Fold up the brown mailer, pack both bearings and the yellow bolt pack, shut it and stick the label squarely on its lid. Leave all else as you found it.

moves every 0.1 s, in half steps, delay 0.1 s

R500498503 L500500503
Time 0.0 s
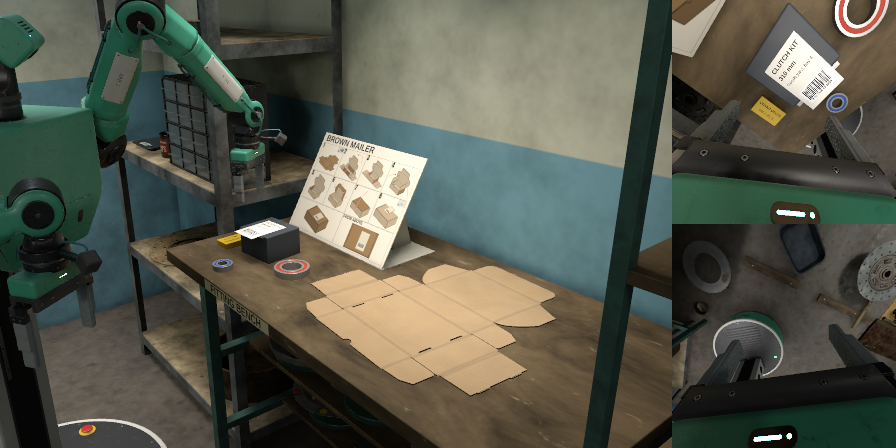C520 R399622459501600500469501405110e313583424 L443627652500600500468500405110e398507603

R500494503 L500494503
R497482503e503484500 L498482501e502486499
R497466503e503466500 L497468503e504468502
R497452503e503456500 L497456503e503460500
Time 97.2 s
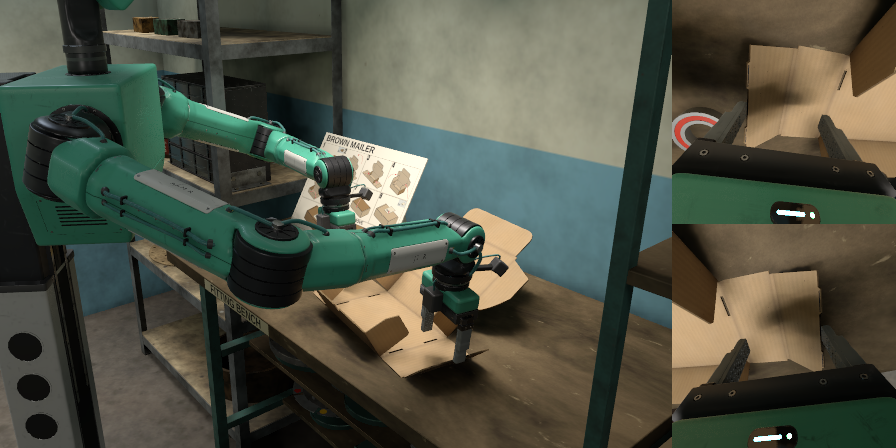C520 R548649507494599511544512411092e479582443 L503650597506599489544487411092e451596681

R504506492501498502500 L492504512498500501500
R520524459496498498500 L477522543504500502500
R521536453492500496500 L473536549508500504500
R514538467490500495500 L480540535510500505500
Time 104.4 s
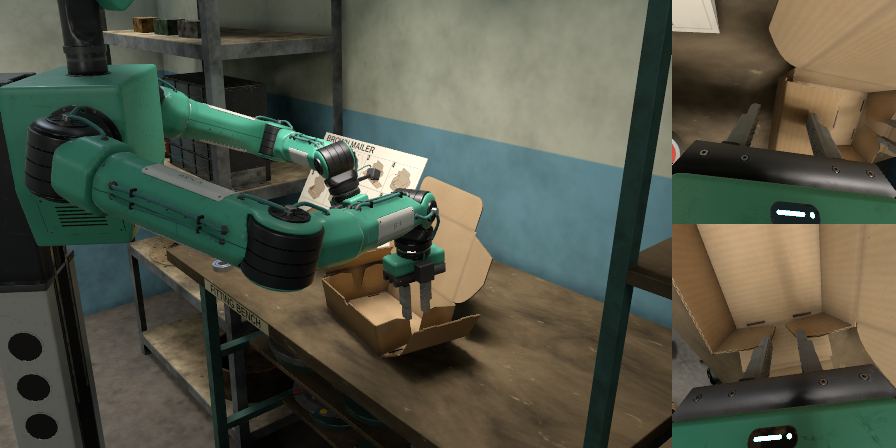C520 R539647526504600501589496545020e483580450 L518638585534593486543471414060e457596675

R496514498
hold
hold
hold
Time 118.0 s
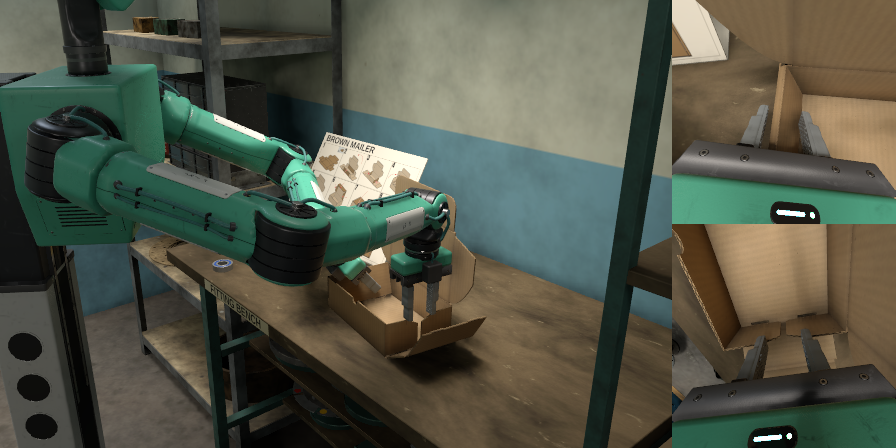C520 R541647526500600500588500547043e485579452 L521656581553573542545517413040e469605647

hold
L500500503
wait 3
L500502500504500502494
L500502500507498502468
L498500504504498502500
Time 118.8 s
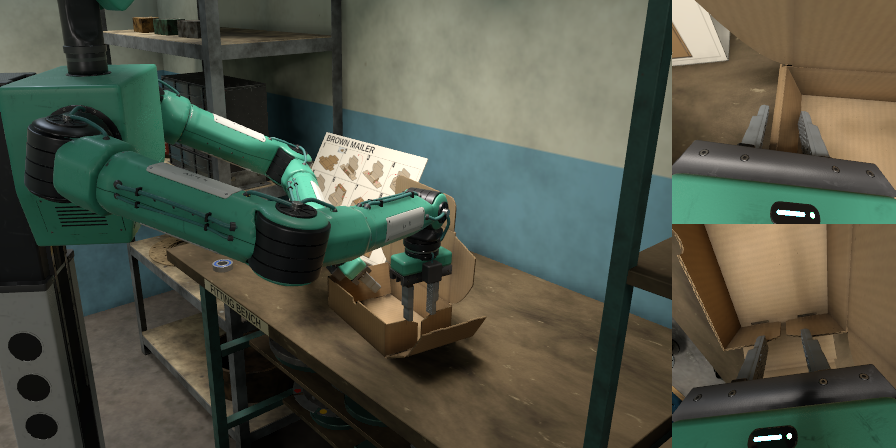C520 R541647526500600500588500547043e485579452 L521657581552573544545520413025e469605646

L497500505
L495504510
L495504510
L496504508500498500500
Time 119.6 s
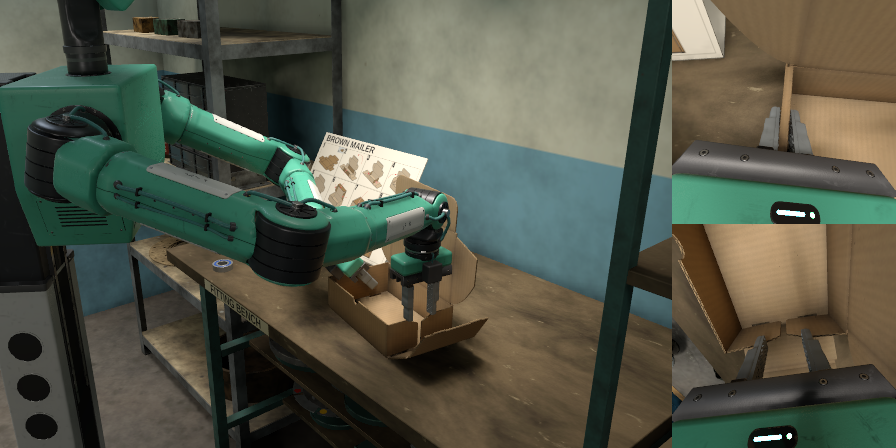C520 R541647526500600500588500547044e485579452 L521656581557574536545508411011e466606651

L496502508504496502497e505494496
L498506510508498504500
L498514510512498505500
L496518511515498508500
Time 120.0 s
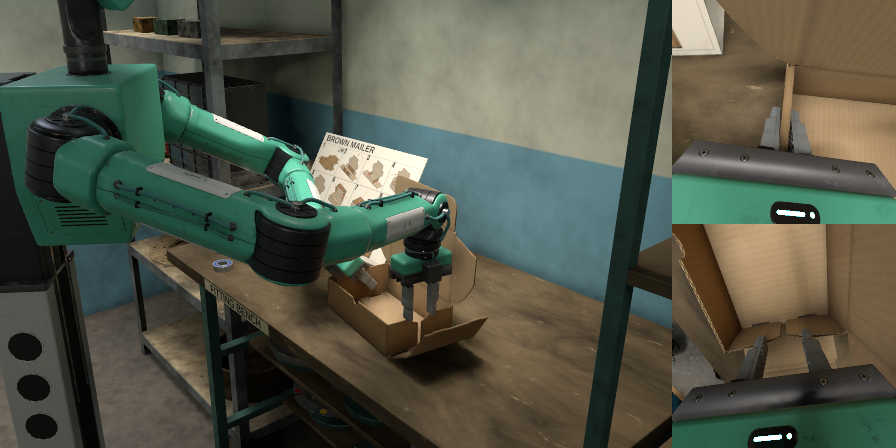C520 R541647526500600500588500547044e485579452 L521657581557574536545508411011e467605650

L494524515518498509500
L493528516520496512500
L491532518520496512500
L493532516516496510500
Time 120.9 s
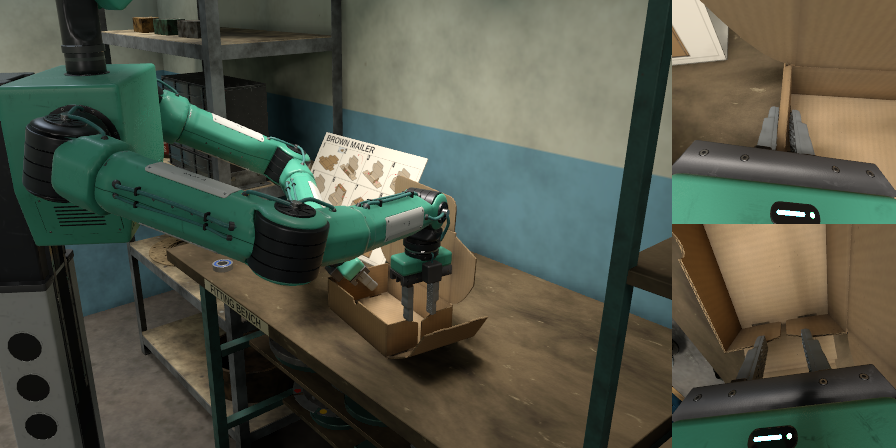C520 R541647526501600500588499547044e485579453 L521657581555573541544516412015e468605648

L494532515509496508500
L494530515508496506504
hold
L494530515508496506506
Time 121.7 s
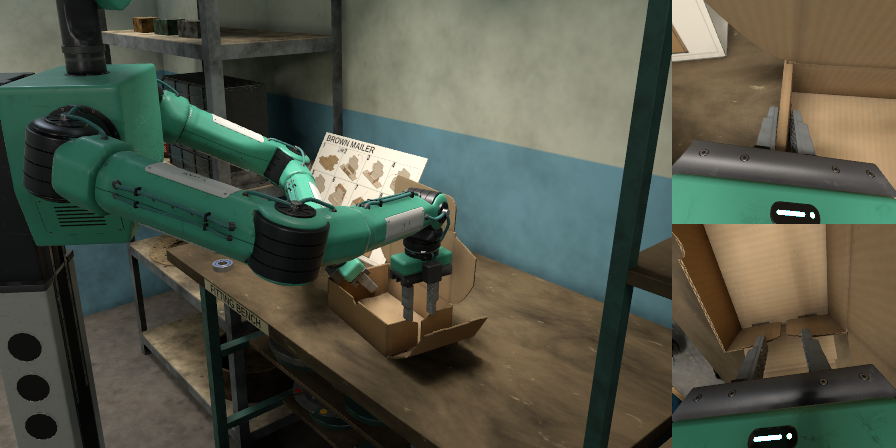C520 R541647526501600500588499547043e485579453 L520658581553574541545516412016e468605648

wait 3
L498528513502498499510
L498528510496498495503
L500528506494498492500
L503524503492500491500
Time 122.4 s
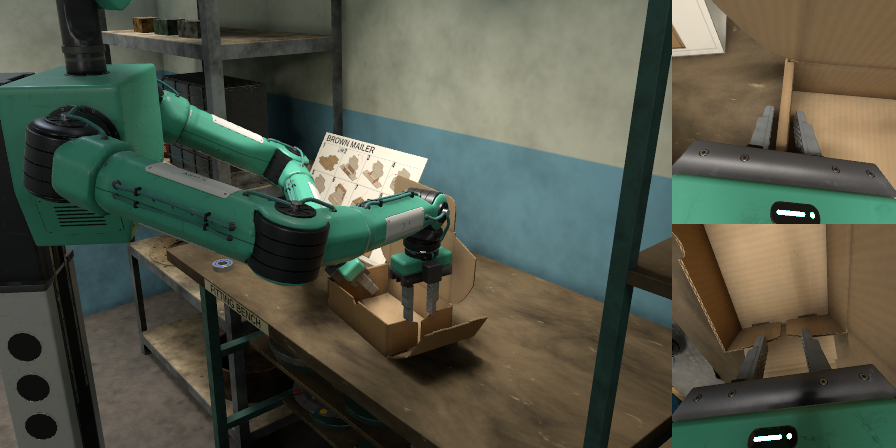C520 R541647526500600500588500547043e485579453 L520659581553576538546512412019e467607649

L503522503495500491500
hold
hold
R497498500 L501518507499498490497e497504505
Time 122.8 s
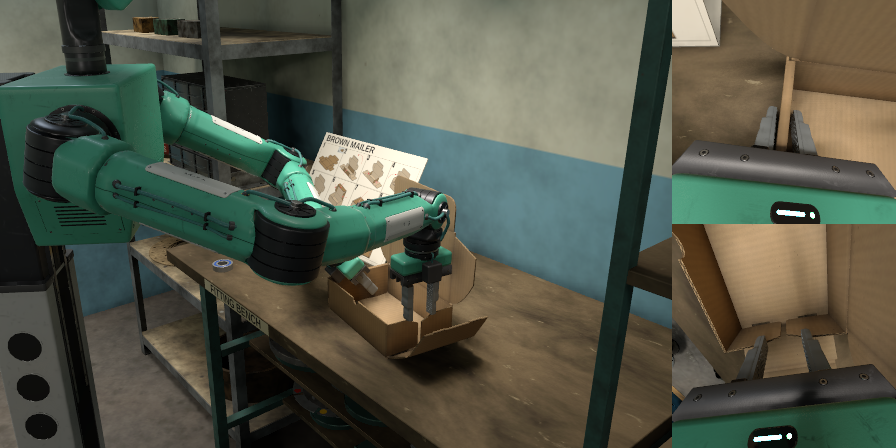C520 R541647526500600500588500547043e485579453 L520659581554577534547506412019e466607651

R497484500 L500514503494498487500
R499464498500504500500 L498512504497498487500
R502444499502514499460
R514436486503544497460e500468487
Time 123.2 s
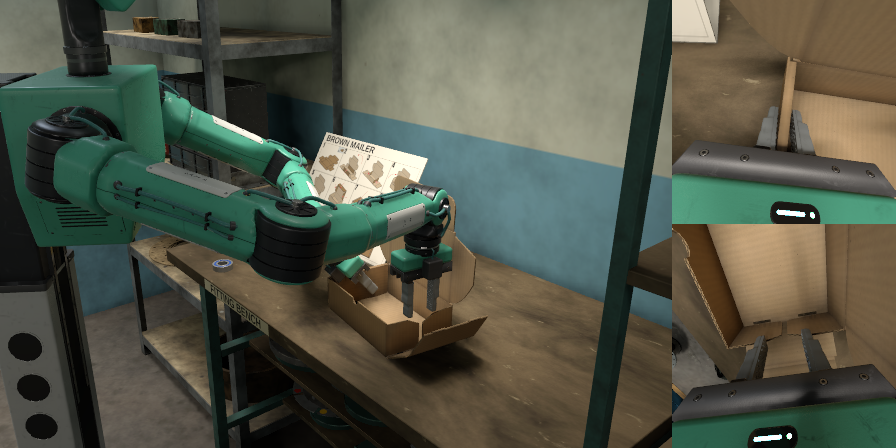C520 R541642526500600500589500545041e485577451 L521659580557576531548500412016e465607652

R533436467505574493470
R548448451506588492500
R557462444506590492500
R560474438508590494500
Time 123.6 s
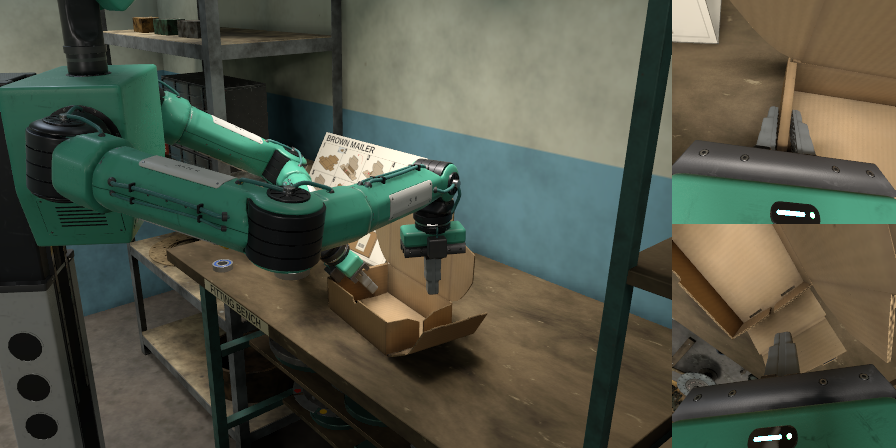C520 R549630518506600503600495492000e483572446 L521659581557576531548500412016e465607652

R559486440506590492500e495496491
R553506445506590492500e496504495
R543524455506586492500e498512501
R528534468505568493500
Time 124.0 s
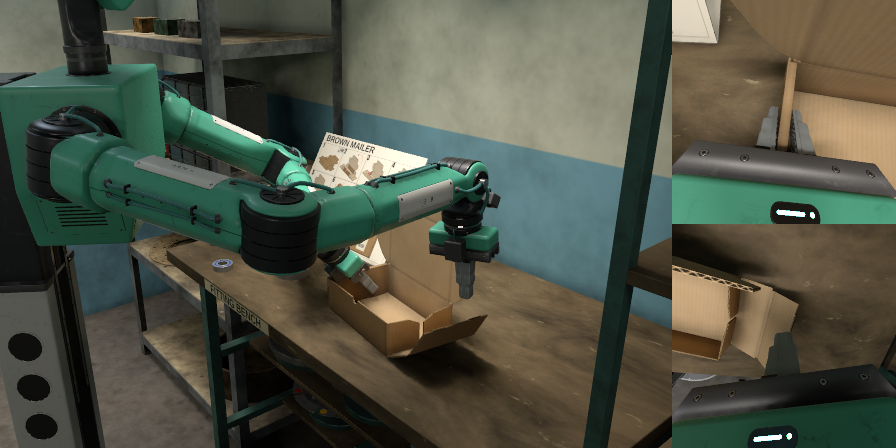C520 R561629505512599502572493431000e482573445 L521659581557576531548500412016e465607652

R517534483503544495500
R505538493500522497500
R499542498
R498544501
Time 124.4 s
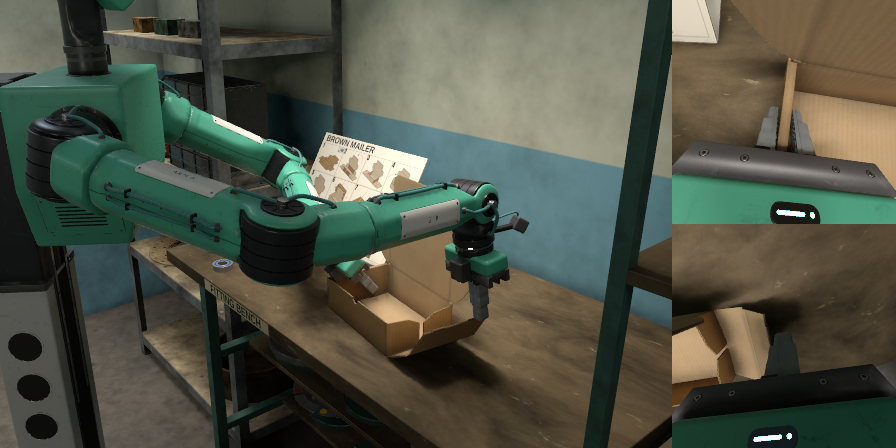C520 R565637501515599500548493413000e482577445 L521659581557576531548500412016e465607652

R495538510502500499500
R478504539504500499500
R462470569511500501530e504494505
R455456580522498505500e502492499
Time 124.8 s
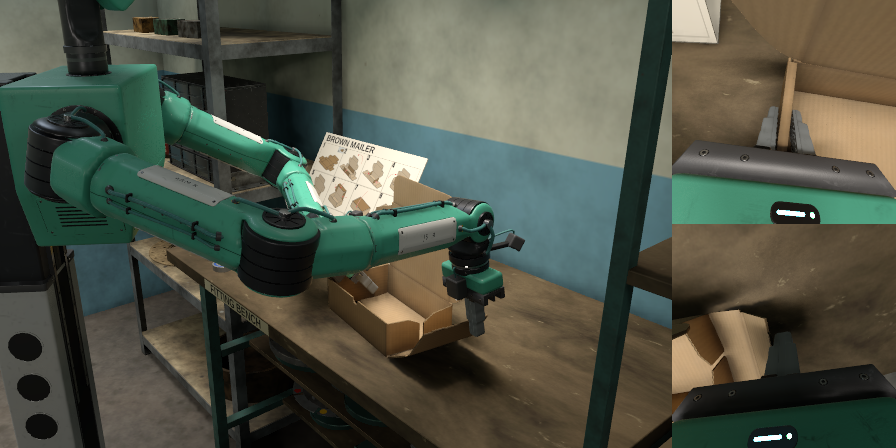C520 R562641507515599503548495413000e482579446 L521659580557576531548500412016e465607652

R457466576531500508540
R459494572542502512536
R460520570549502514522
R465536561550504510500
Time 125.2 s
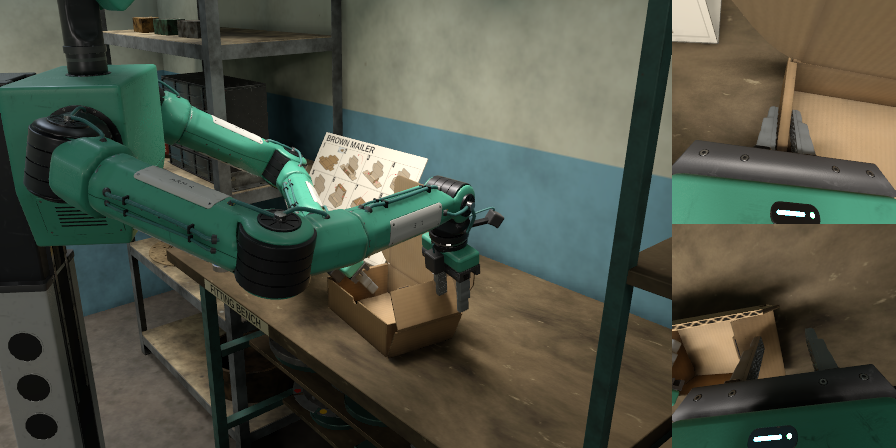C520 R553637523509596528547521414066e479584443 L521659580557576531548500412016e465607652

R470542551548506507500
R475540539537506500500
R482534528525508495494
R490532516510508487500
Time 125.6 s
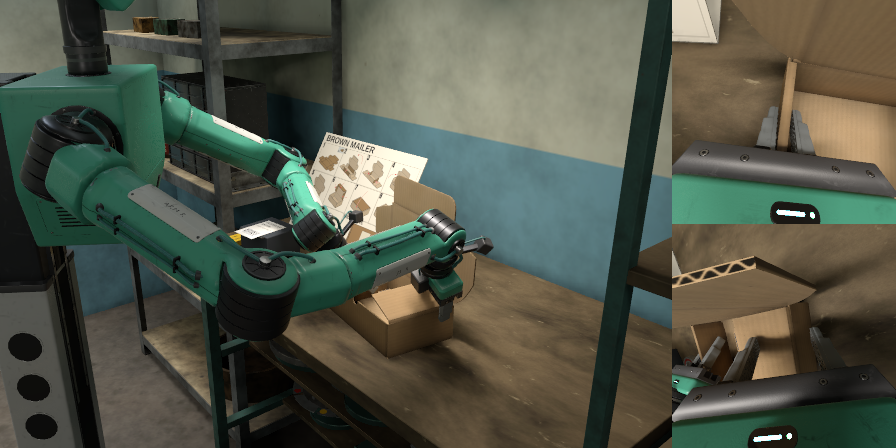C520 R547645533508583555543547423065e472596440 L521659580557576531548500412016e465607652

R495534507498508479490
R498530501487508472500
R497532500483508467490e494498490
R502526496480506464487e494500492
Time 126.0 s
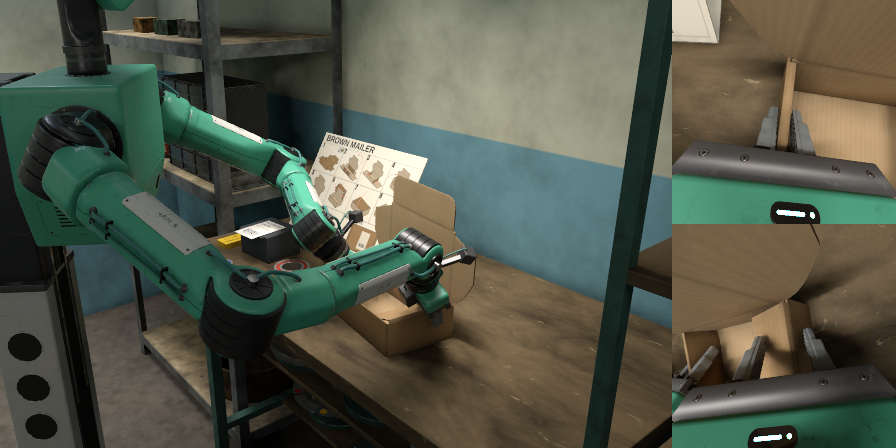C520 R547651533527582551545537418043e469597436 L521659581557576531548500412016e465607652

R500524497476504463500
R500522497472502458500
R502520499468502456500
R503512495462500461500
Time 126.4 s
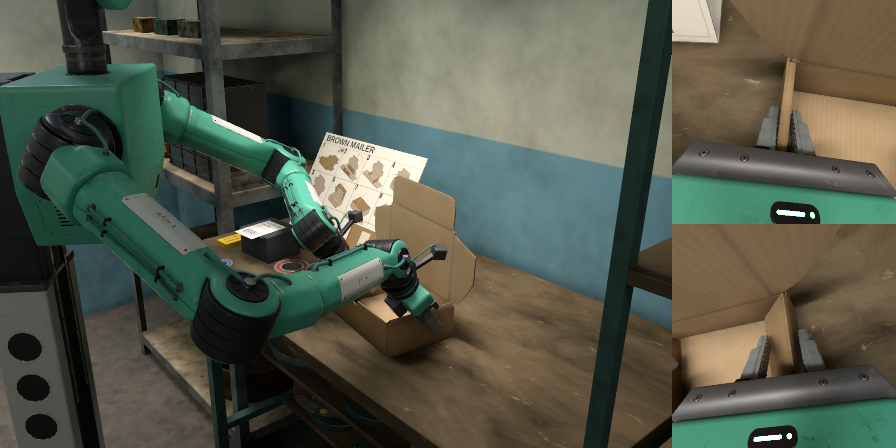C520 R547655532552577536549507413037e467601436 L520659581557576531548500412016e465607652

R507506489461500473500
R508502488474500485497
R508502488489500493490
R507502486496502498490
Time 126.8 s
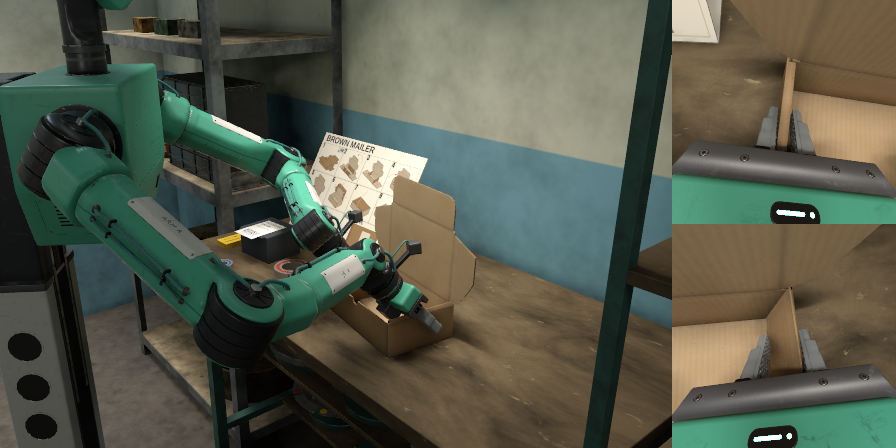C520 R548656531565573520548480415032e468602439 L520659581557576531548500412016e465607652

R507502489497502500490
R507502489496502498490
R505502493499502498490
R505502493504502502490
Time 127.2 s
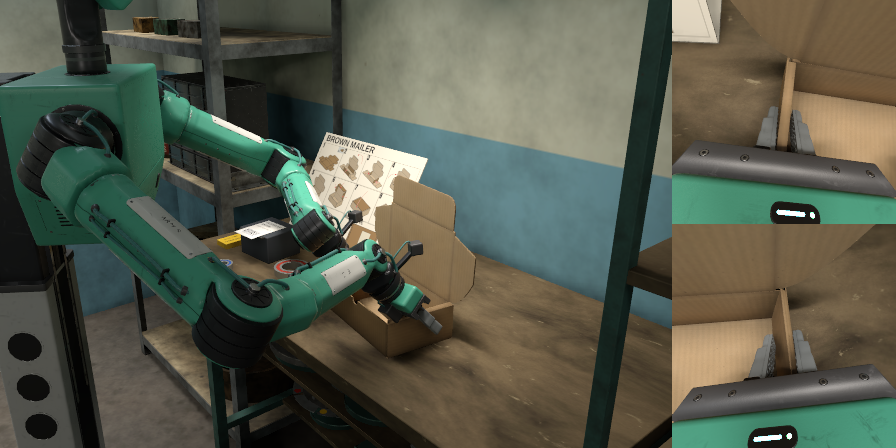C520 R549656530565573520549481415021e468601438 L520659581557576531548500412016e465607652

R502502496508502504490
R503504497510504505491
R503506497507504505492 L500514503503500495500
R505510496499502498500
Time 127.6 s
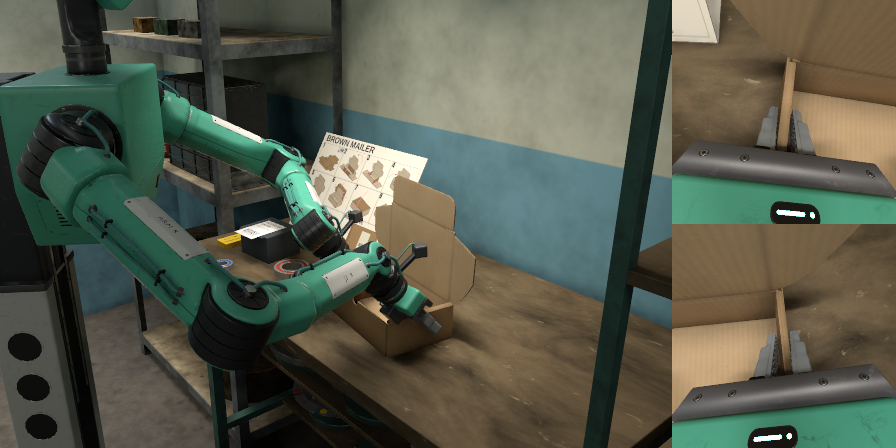C520 R549656530561574527549491413014e467601436 L521659581557576531548500412016e465607652

R503516495492502494500
R505522493485502492500
R506526492482504491495e507508515
R507530489482504491500
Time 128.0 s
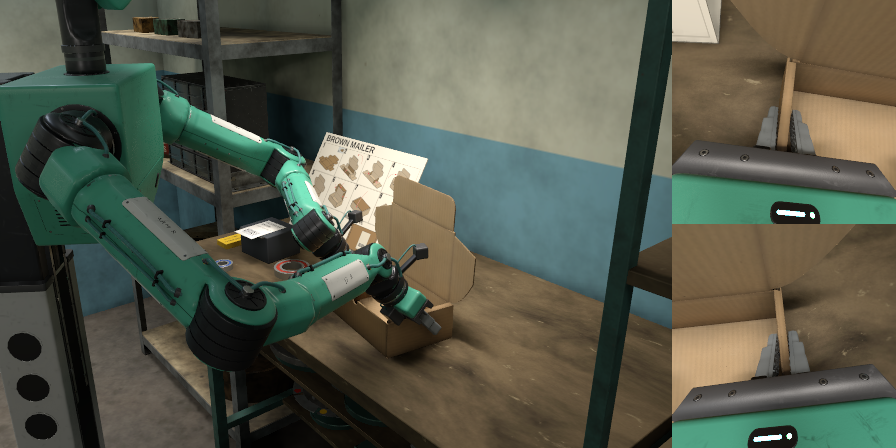C520 R549656529563574526550487414014e467601437 L521659581557576531548500412016e465607652

R507534489481504490505
R507536489
R505536490490506498504
R505536490
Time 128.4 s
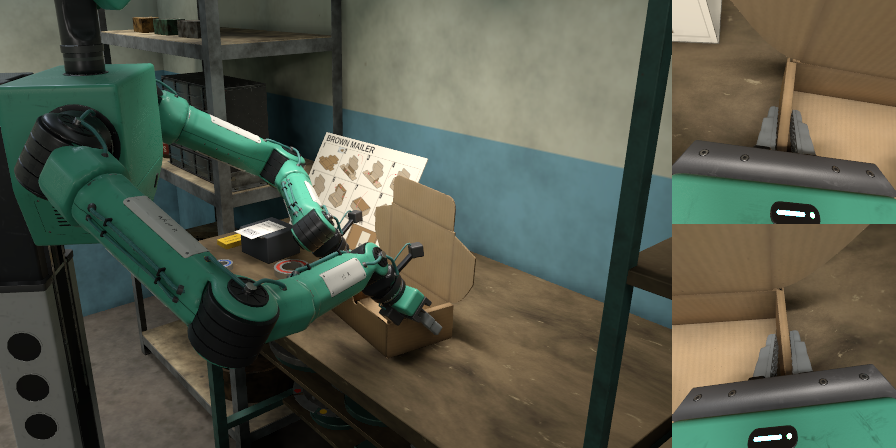C520 R549656529565572522550481415017e468601437 L521659581557576531548500412016e465607652

hold
hold
R505536490492504499506
R505536490494504500500
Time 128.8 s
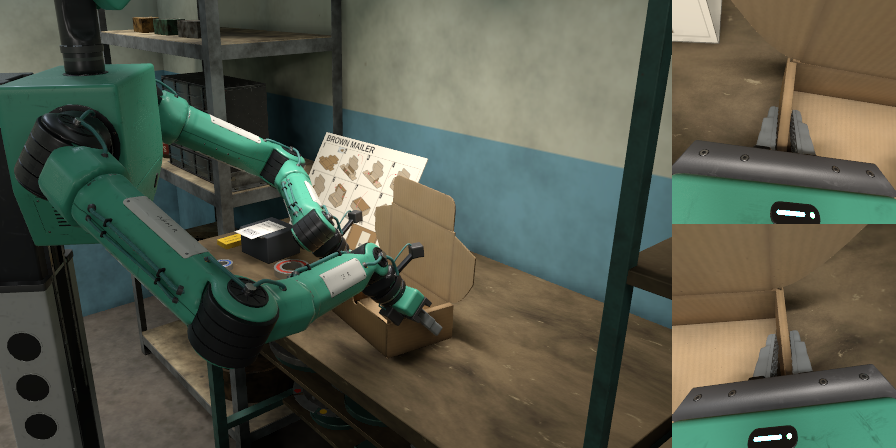C520 R549657529565573522549482415017e468601438 L520659581557576531548500412016e465607652

R504536492497504500500
hold
hold
R505534493
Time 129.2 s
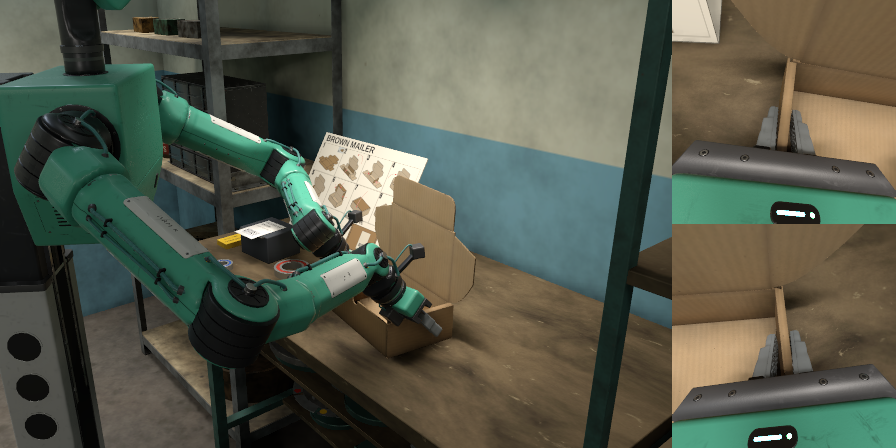C520 R549657529564573522549483414017e468602438 L520659581557576531548500412016e465607652

R505534493496502498509
R503534495501502502500
R502534496505502503510
R501530502511500504500
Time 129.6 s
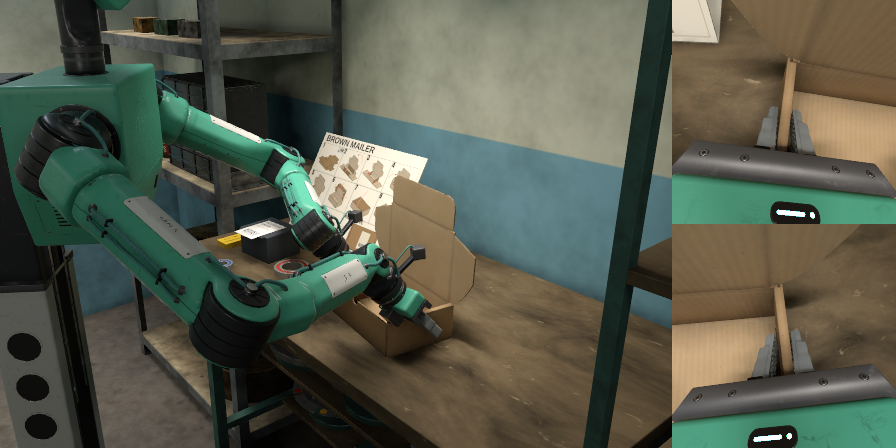C520 R549658529562575522548485414028e468602438 L520659581557576531548500412016e465607652

R501526504514500504500
R503524503511500501500
R503524500509500498488
R503520500512500498500
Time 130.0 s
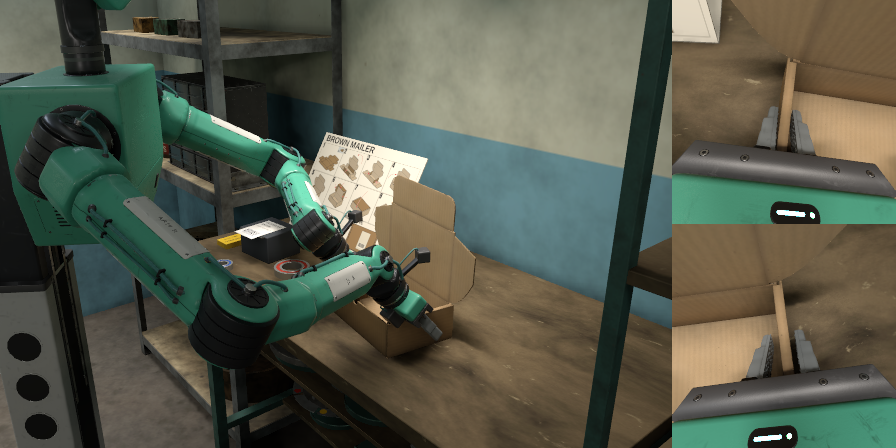C520 R548659530559576526549492413028e467601437 L521659581557576531548500412016e465607652

R503516500514500501500
R503516500513500500500
hold
hold
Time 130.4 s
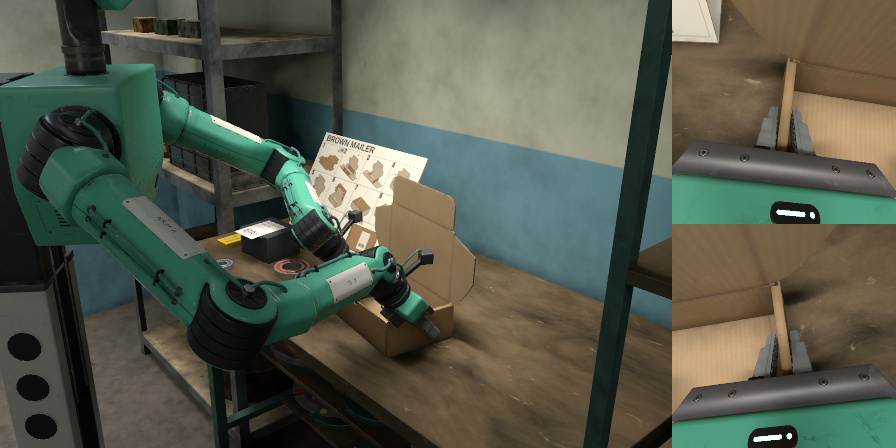C520 R548658530557576530548499412017e467602436 L520659581557576531548500412016e465607652

hold
hold
R504506499505498496492 L500504503503500495492
R503494500 L498494501503502495500
R493494498503500495500 L497492500503506495500
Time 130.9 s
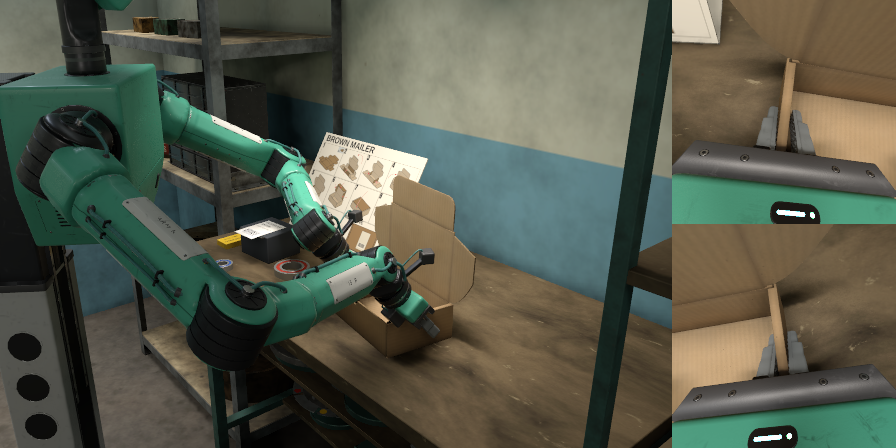C520 R549658530557576531548500412010e466601436 L521658581557576532549501413009e465607652

R485494494503506495500 L498494494500510494500
R473496486502512496500 L495496491500514494500
R465496483502516496500 L495496491500520497500
R462498483502516499500e483508486 L495498488499522498500
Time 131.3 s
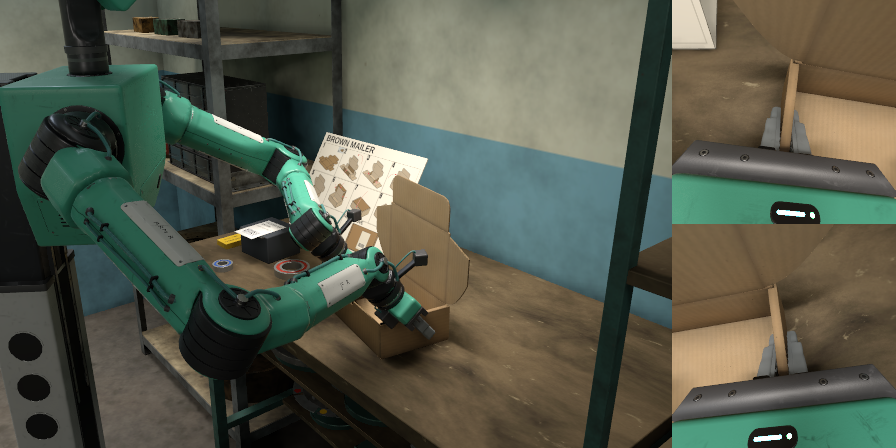C520 R544657526561575526540500408010e462603432 L520658580561575527540501409010e465606654

R465498483502516499500e484506487 L498500488499520498500
R470498486502514499500 L498500488499516498500
R477500491502510499500 L498500491499512498500
R486500499 L498500494500508500500
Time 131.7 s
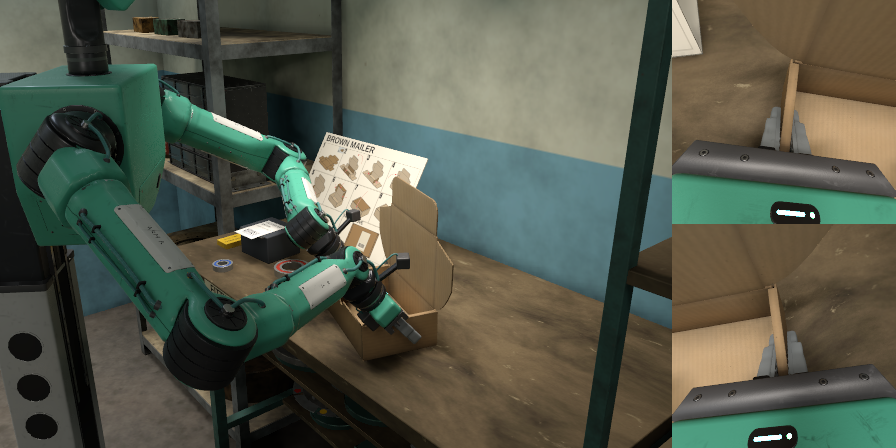C520 R538657522564575520530500404010e459604430 L520658578563575521530500405010e464605656

hold
hold
R498492504499500498521 L499492498499502498521
R498480504 L499480498
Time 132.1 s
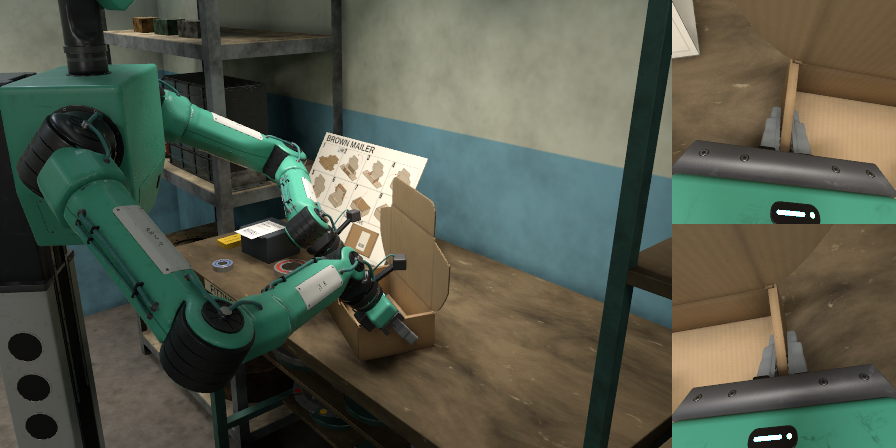C520 R537657522564575519529500404013e459605430 L520657578563575520530501404013e464605657

R495464504 L495458497e510478505
R492448499 L490440498e514470504
R489430496500500503500 L491418489498502501500e519466497
R491416492501502507500 L495408475498500507500e525464484
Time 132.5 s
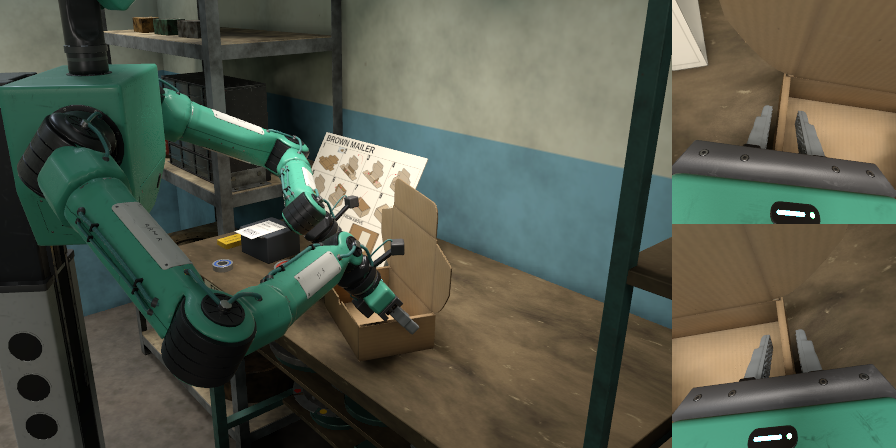C520 R536646522563575519529499404031e460600428 L519645577564575519528500404031e467599657

R496408480500508518500 L515424443498500510500e538470446
R501408465499512530500 L534456413496500511500e543482414
R508412451499512535500 L539484401498500513500e537494401
R511418441498512538500 L536498409498500513500e526498407
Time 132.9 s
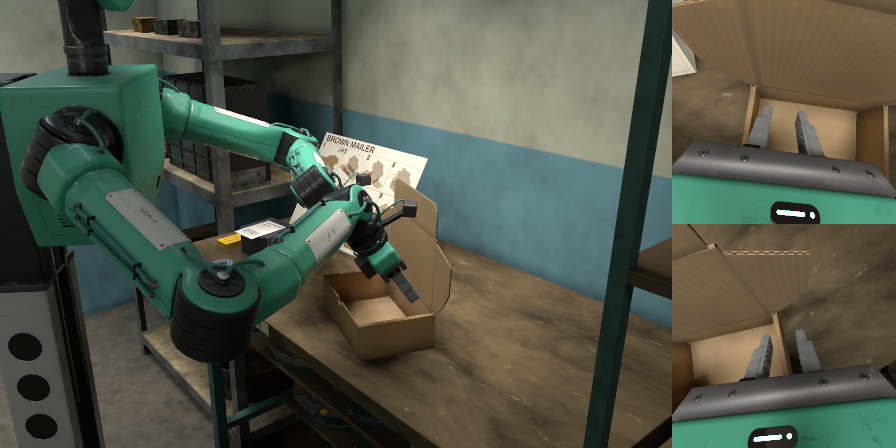C520 R537627515549586515522504403031e464588425 L525634560557581517529501404031e475594641

R511428441498512538500 L526506428495500512500e516502426
R510436447499512535500 L517508449495500510500e509502445
R506450458499512535500 L509506474497500505500
R504464468499512533500
